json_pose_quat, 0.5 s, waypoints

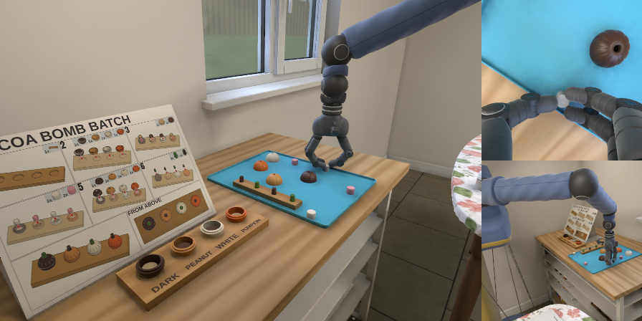R 758 -316 21, 0 -1 -100, 70 71 -1, 8, tips 0 -17 159, 15 13 161, -15 15 161. Base. Camera 173 450 415, 76 -54 -37, -58 -81 -1
{"arm": {"position": [0.758, -0.316, 0.021], "rotation": [0.001, 0.381, 0.925, -0.003], "gripper": 0.008, "thumb": [0.000, -0.017, 0.159], "index": [0.015, 0.013, 0.161], "middle": [-0.015, 0.015, 0.161]}, "base": [0.000, 0.000, 0.000]}

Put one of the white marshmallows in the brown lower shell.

{"arm": {"position": [0.757, -0.313, 0.041], "gripper": 0.007, "thumb": [0.000, -0.017, 0.158], "index": [0.015, 0.012, 0.160], "middle": [-0.015, 0.013, 0.160]}}
